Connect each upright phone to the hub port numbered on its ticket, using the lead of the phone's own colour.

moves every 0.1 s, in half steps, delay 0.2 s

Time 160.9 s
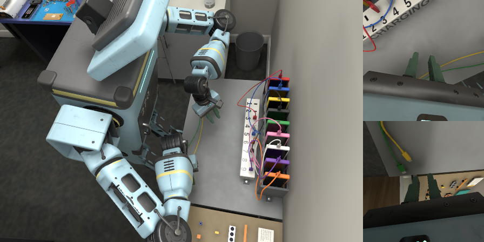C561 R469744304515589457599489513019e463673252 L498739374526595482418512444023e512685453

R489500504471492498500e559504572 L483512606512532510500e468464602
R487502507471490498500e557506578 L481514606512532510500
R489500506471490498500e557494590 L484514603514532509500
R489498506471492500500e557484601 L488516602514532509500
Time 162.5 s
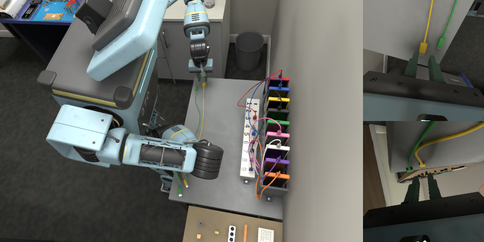C561 R461753307531550419593500536019e489682306 L486755439500600499401500510023e480666508

L502500500
L502500500
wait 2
R504512501 L504512497500498500500
R509522502e493516493 L505524497
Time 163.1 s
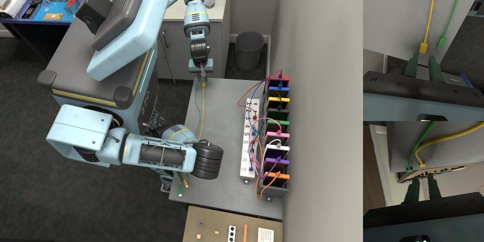C561 R461753307531550419593500536019e489682306 L486755438500600499401500510023e480666508

R506524501e492520489 L504524499
R502518500e492516491 L502518500
R500516500e493514495 L500516500
R500514500e493512495 L500514500
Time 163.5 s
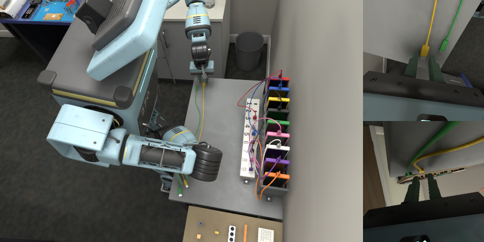C561 R463757307531550419593500536019e488685305 L487759438500600499400500510023e482667506

R500510500 L500510500
hold
R500504500502500500481 L500504500500500500477
hold
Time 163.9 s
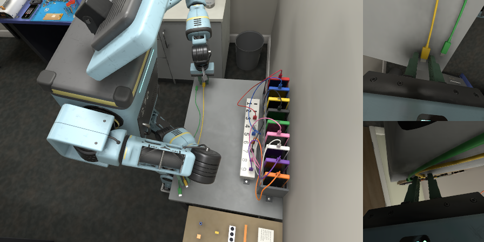C561 R463759307531549419593500536019e487687304 L487761438500600499400500510023e483668505

hold
hold
hold
hold
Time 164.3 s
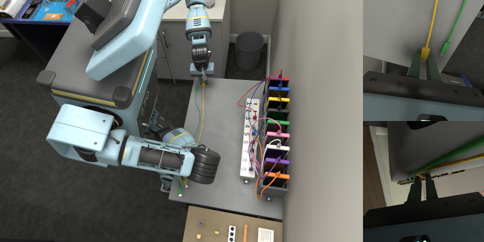C561 R462759307531549419593501536011e487687304 L487761438499600500400499510014e483668505

R504460509512502500500e520454500 L501466494496500501500
R506416517520506500500e538398509 L501430485490500502500
R511396522523508502500e540360518 L508418480484502501500
R514402528525508503500e527358505 L518426476482502502500
R533418540529510504500e511376471 L521436461478502504500
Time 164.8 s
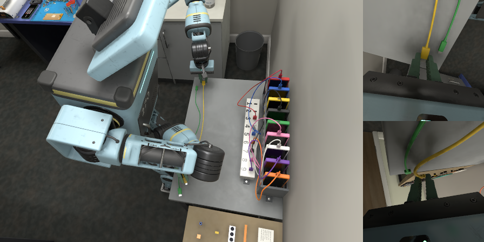C561 R463748310529558424594497533011e493669306 L487751436499600495400499510014e478663509

R553434550533510503500 L519446443473504506500
R569448559535510503500 L517466433470504504500
R576458564535510503500 L519484431468502504500
R579462566535510503500 L525498432468502504500
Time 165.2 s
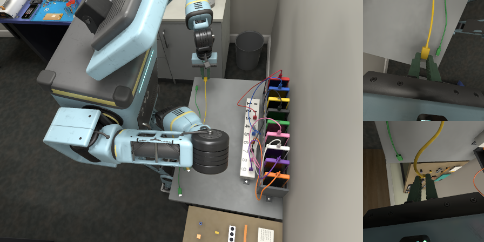C561 R470733318523572435596493526011e494650300 L491740428496598480401498512014e477660510

R579464568535508503500 L533504432468502504500
R579464568535508501500 L535506432468502504500
R579462568537510501500e490498469 L535506432470504504500
R579460568537510503500 L535506432470504504500
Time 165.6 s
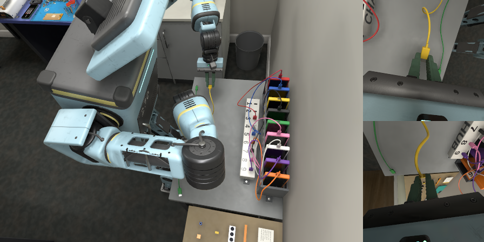C561 R487724332517588455598490517011e490640290 L496738413492590458401498514014e483662507

R579462568535510503500 L535504432468502504500
R579460568535510501500 L536502434468502504500e531522469
R577460568535510503500 L534502436468502504500e528528466
R577460568537510503500 L534502434468502504500e522540467
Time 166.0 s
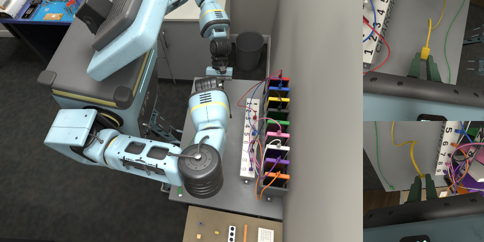C561 R506714349512598482599489505011e489640286 L505739396488576436401498517014e492668498

R579460570537510503500 L533502432468502504500
R579460570535510501500 L534504434470502504500
R575460567533508501500 L533502440472502502500
R545474540520506500500 L519500463480502502500
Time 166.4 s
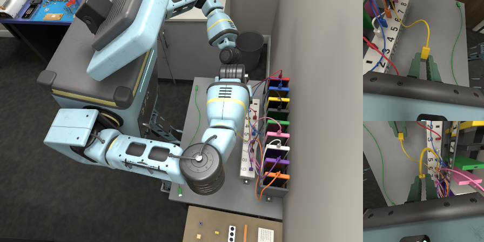C561 R521706362509599504599491495011e490643288 L511740384485561423402499519014e495675493

R515492513508502500500
L500498498
R498502498
hold
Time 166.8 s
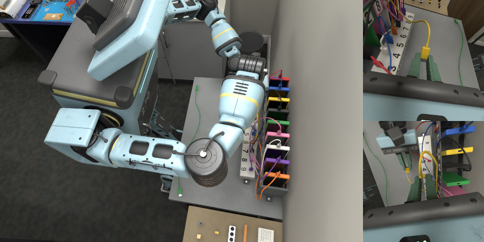C561 R532701371509598520599493490011e491645292 L516740376483550415402500520014e496684487

hold
R500502500
R498502500 L498502502
hold
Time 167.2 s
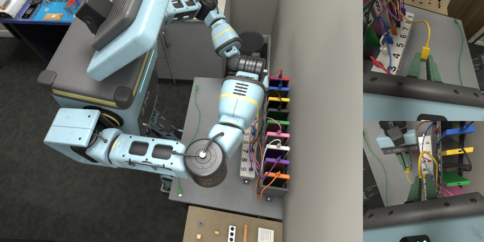C561 R532701371509598520599493490011e491645291 L516740376483550415402500520014e496684487

hold
hold
B499502500
B498509500
R500500502 B498516500
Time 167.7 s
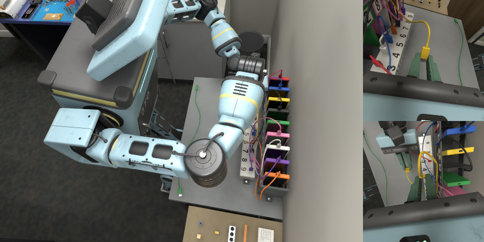C561 R532701371509598520599493490011e491645291 L516740376483550415402500520014e496684488

B497520500
B497517500
B499509500
hold
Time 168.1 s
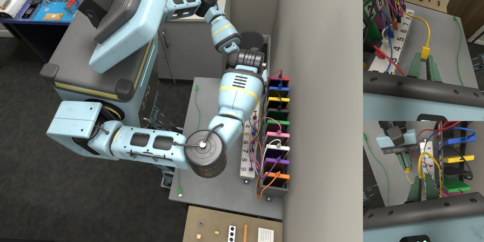C561 R532701379509598519599493490011e492645299 L516740384483550415402500520014e496684495

L501500494502500500500
hold
hold
L498500502
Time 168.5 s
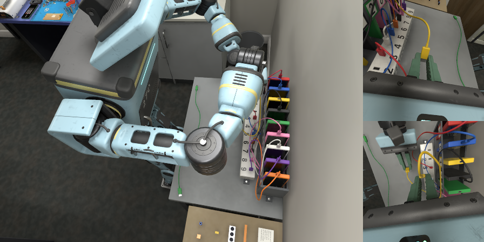C561 R532701378509598520599493490011e492645299 L516740383483550415402500520014e496684495

hold
hold
hold
hold
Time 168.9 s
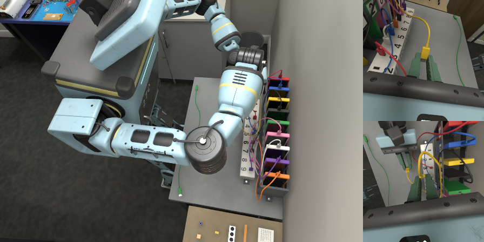C561 R532701379509598520599493490011e492645300 L516740384483550415402500520014e496684496

R539496492513504502500
R578490484527508503500
R596490479533510502500
R596492481531510502500
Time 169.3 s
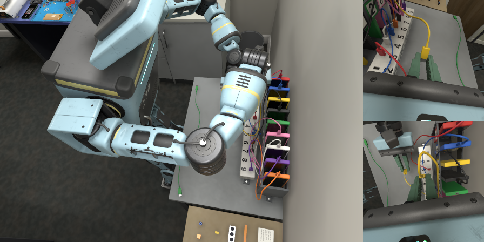C561 R538700378509596526599494488011e492647299 L516740384483550415402500520014e496684496

R585508487527508501500e506530517 L500498502
R569526496520506500500
R546544503512504500500
R524554507
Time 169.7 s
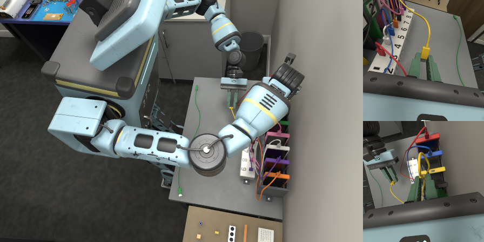C561 R557701374510589545598499481011e492654300 L516740384483550415402500520014e496684496

R512550508
R507540507
R503528504
R500518500
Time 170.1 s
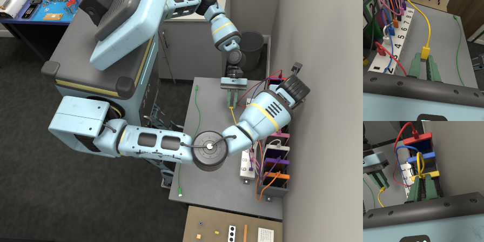C561 R562711375510587548598500480011e493661305 L516740384483550415402500520014e496684496

R500516498
R500516500
R500510500
hold
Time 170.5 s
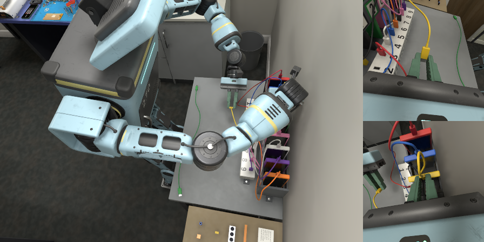C561 R562716375510587548598500479011e493664306 L516740384483550415402500520014e496684496

hold
R500512500
R498518500
R500522498
R500524498
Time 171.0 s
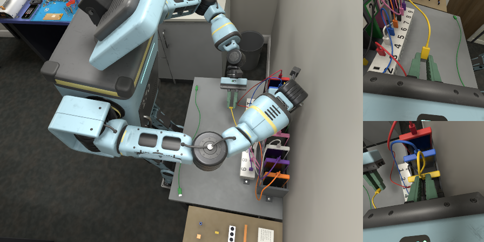C561 R562716375511587549598500479011e493665306 L516740384483550415402500520014e496684496

R500520498
hold
hold
R500510500
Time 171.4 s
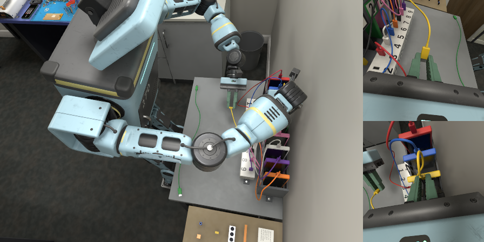C561 R562717375511586549598500480011e492666306 L516740384483550415402500520014e496684496

R500504500496500501511
R500502500
hold
hold
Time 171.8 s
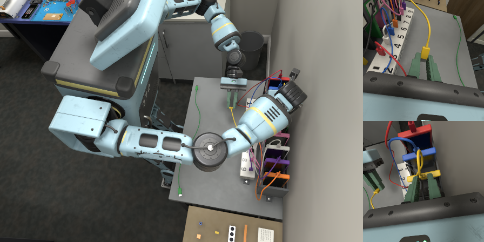C561 R562718375510587548598500479022e493666306 L516740384483550415402500520014e496684496

R500492498
R498464492e502474487
R497432484e499460476
R494418481502500500500e496458472
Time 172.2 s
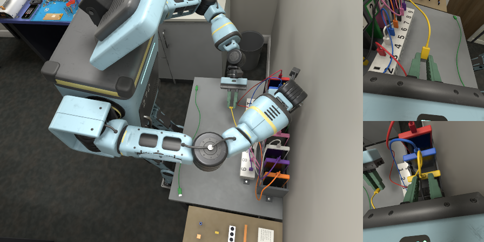C561 R562714375510587548598500480022e493663305 L516740384483550415402500520014e496684496

R486422482504504499500e493462467 L498500500
R464444495507516503500e485476446
R438474506509526504500e478490431
R423496514511532506500e474500430
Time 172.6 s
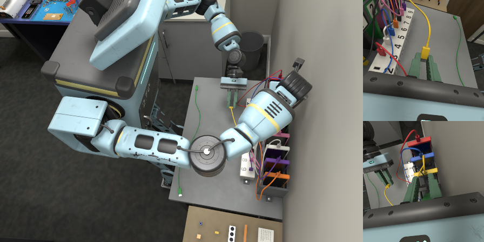C561 R558698372513586550597500474022e491655296 L516740384483550415402500520014e496684496

R422496516513534505500e471498438
R424508517514534507500e476502450
R432512516514534507500e480502459
R443516511514534507500
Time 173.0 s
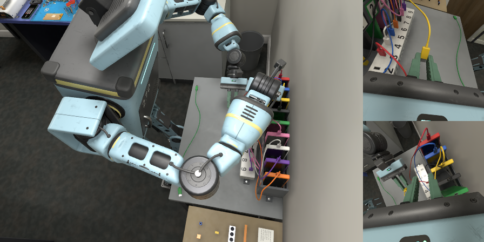C561 R544698374522582552589506454022e487655285 L516740384483550415402500520014e496684496

R453518510513534505500
R460524506512536508500
R466526505514536507500
R470528502513534505500
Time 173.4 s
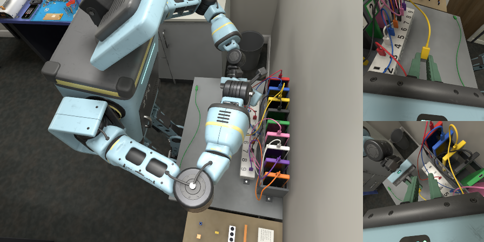C561 R532701377532578553574515434022e483656278 L516740384483550415402500520014e496684496

R470530502511534506500
R472528502512536508500
R472528502514536507500
R470528502513534505500
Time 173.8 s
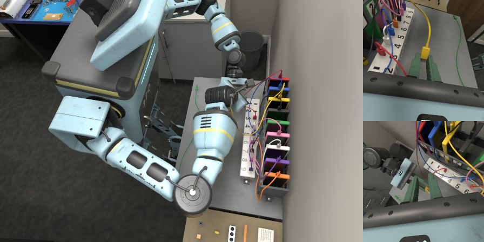C561 R525707378542575550553524419022e481663276 L516740384483550415402500520014e496684496

R470528502511534506500
R470528502511536506500
R470528502513536505500e491548516
R467528500513534505500
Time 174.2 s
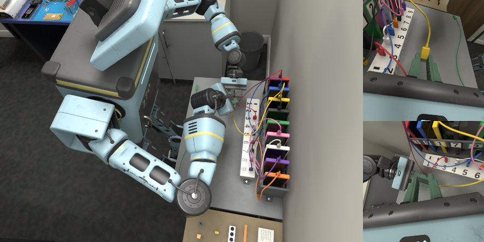C561 R518714378553573544526535410022e478676278 L516740384483550415402500520014e496684496

R469528500511534506500
R469530500511536506500
R470530502511534506500
R477540507511530506500
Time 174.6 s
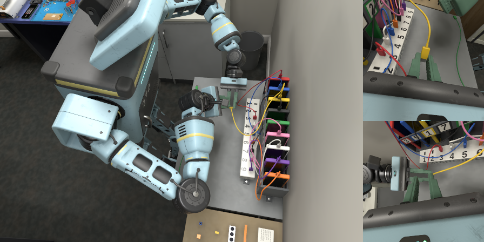C561 R512719378560571537504543410022e477684280 L516740384483550415402500520014e496684496

R488550513509526504500e488548531
R504558518505516503500e493536528
R518554521e496524521
R527538513e498510513
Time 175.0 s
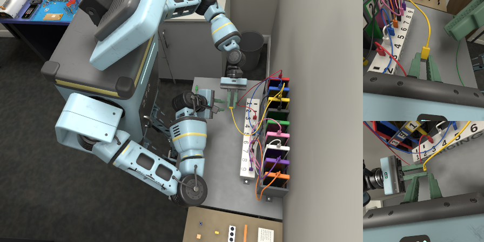C561 R508730381564571529483550415022e473698288 L516740384483550415402500520014e496684496

R531520504e501500504
R533512500e502496502
R531508500e504494501
R518504500e504496499
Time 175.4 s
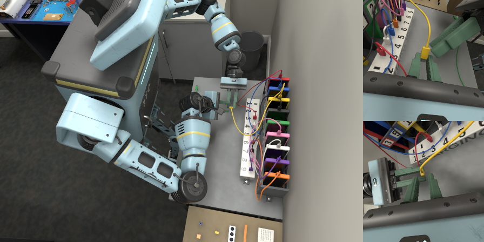C561 R513736382564571529483550415022e473699290 L516740384483550415402500520014e496684496

R506502499e502498500
hold
hold
R500500500500500500478
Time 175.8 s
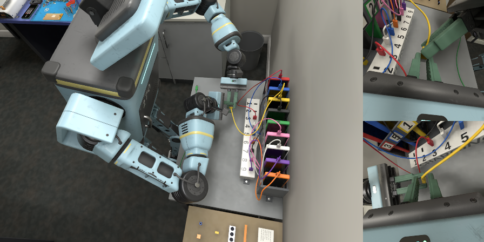C561 R517737382564571529483550415022e474698290 L516740384483550415402500520014e496684496

hold
hold
hold
hold
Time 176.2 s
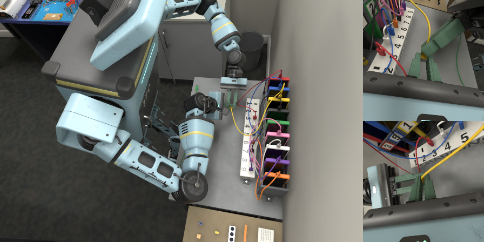C561 R517737382564571529483550415006e474698290 L516740384483550415402500520014e496684496

hold
hold
hold
R500498500
hold
hold
hold
L500502500500500500512
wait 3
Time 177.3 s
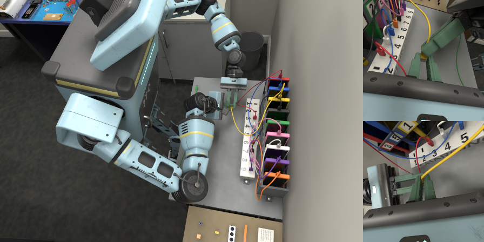C561 R517736382564571529483549415006e474698290 L516740384483550415402500520021e496684496

L502488520
L508468558504500499500
R504502511492500502500 L504466581512500498500
R512504528476500505500 L490486582524500495500
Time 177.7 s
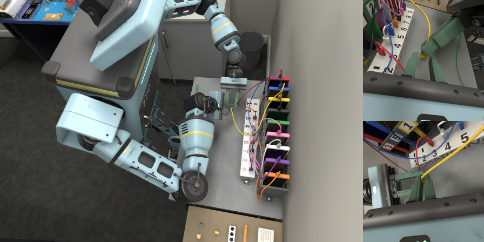C561 R517736382564571529483550415006e474698290 L517738387483551415402500520026e494681500

R520506537467500507500 L478504574531500494500
R522506538463500508500 L477512566535500493500e486448529
R520508539463500508500 L474514562535500493500
R520506539465500507500 L473514560535500493500
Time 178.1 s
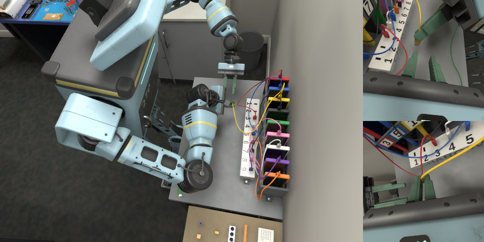C561 R520737388561577515482533407006e482695305 L514736404485566426402500520026e489670509

R526510536467500507500e522474589 L474514562535500493500
R535516530469500506500e515474583 L474512562535500493500
R542524518478500504500e506486560 L474512562536500495500
R547528503e500496529 L474510562538500494500
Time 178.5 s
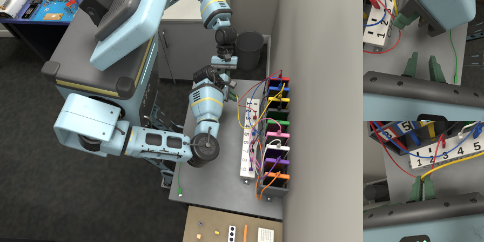C561 R525739395558582496481509402006e486691321 L509738416489582443402500520026e485665513

R549528490e499500506 L481508549529500494500
R551518488 L492502522
R549510490500500500500
R545502493
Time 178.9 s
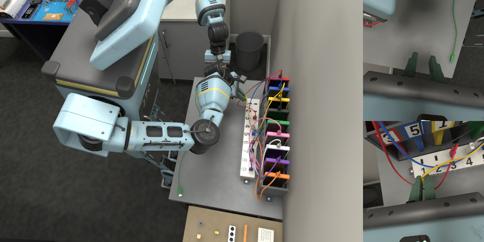C561 R534745396556582488480499402006e486689329 L504740428493593465402500519026e482662515

R537500492
R529500492
R518500496
R506504499
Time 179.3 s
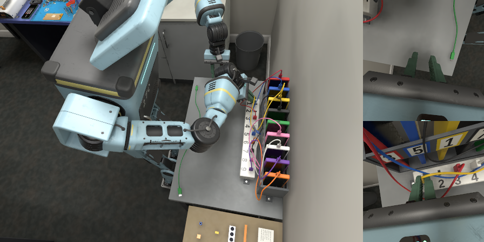C561 R544746394556582488480499402006e487688330 L504741429493594466402500520026e482662516

R500508500
R500510500
R500506500
hold
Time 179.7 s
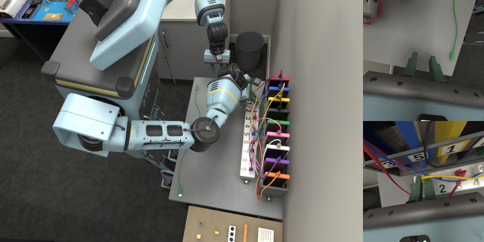C561 R546747394556582488480499402006e487688330 L504741429493594466402500520026e482662516

hold
R500510500
R498516500
R500520498
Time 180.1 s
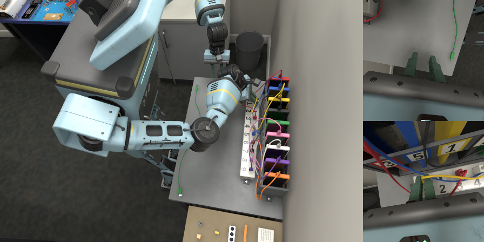C561 R546747394556582488480499402006e487688330 L503741429493594466402500520026e482662516

R500520498500500500500
R500518498
hold
hold
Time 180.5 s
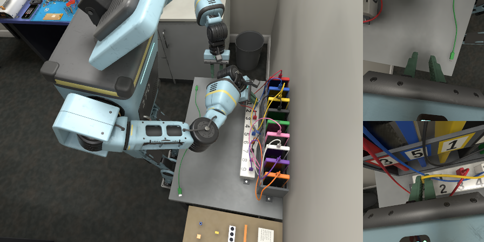C561 R546749394557581488480499402006e486689331 L503741429493594466402500520026e482662515

R500510498
R500500500501500504511e505494497
Re504492499
hold
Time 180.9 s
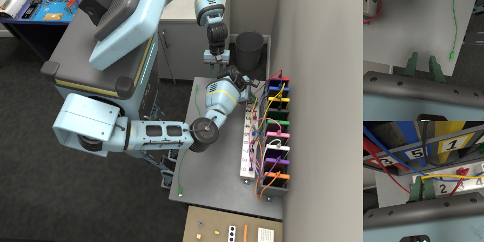C561 R546749394557581488480499402008e486690331 L503741429493594466402500520026e482662515

R498496500
R496496501500500500500 L498502500502500500493
R488474502500500498500 L492504502512500500500
R475452505500498498500 L486506503520500498500
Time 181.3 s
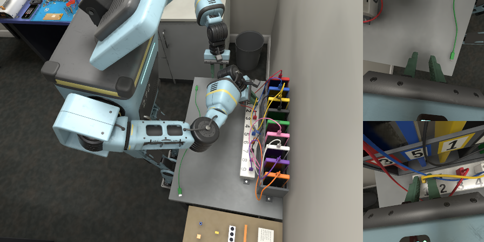C561 R546749394556582488480499402017e487689331 L503741429494594466402500520021e482662515

R451446510496490501500 L484506501524500495500
R429454512493480506500e510482478 L482506504525498495500
R416466509491472508500e509484472 L482506504525498495500
R416478499490468510500e507488464 L484504503524500495500
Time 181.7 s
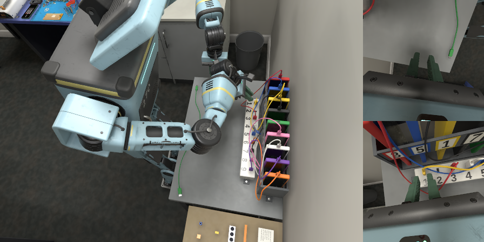C561 R538739396557582490486498401017e488686328 L501742430496598480402500520019e486663513

R423490475490466512500e504492448 L486504501524500497500
R433500452490466512506e500492431 L484504501526498497500
R444506436490464510500 L484504501525498495500
R449510429490464510500 L484504503524500495500
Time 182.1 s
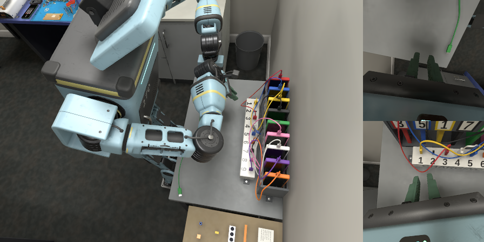C561 R519735392551586498513490401023e489683316 L497743430499600501402499518019e495666504

R448512425490466512500 L482504504524500497500
R448512425490466512500e482480412 L482504504526498497500
R450512424490466510500e479476415 L482504502526498497500
R450512424490466510500e473476416 L484502501526500497500
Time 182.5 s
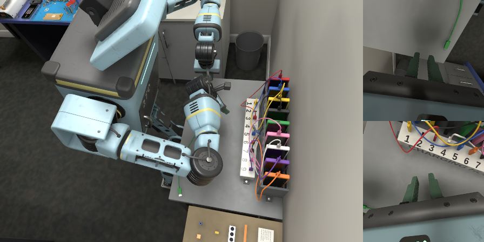C561 R509737378545589504536486408023e487682301 L493743431502599516402499518019e501668497

R448512423490466512500e467476419 L484502501524500495500
R448510425490466512500e463474420 L484502501524500495500
R448510425490466510500e458472425 L482502504524498497500e527514440
R450510424490466510500e454470426 L482502502526498497500e528504435
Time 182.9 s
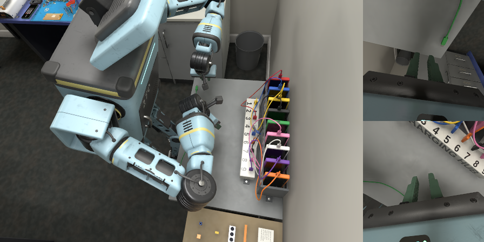C561 R498739361536593509560484422023e481676283 L490744431505594534401499517019e508672485

R450510422490466510500e449470429 L484502501525500495500e528496429
R450510422490466512500e443470432 L482502502524500495500e526492427
R448510425490466512500e440470437 L482500502524498497500e522492428
R448510425490466510500e435468440 L482500502524498497500e518494427
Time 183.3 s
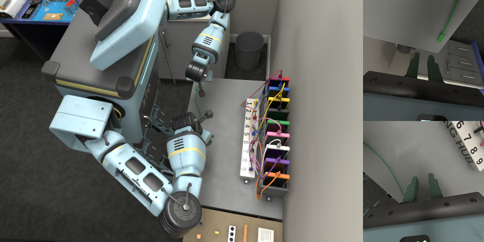C561 R487741345527596510579484441023e471670266 L486744432508585551401499516019e514673471

R450510422490466510500e432470444 L484500501524500497500e514494426
R452512422490466510500e427472450 L484500501524500497500e509494425
R454514422490466510500e423474454 L484500499525498495500e505496424
R457514421490466510500e416484458 L484498499525498495500e501496424
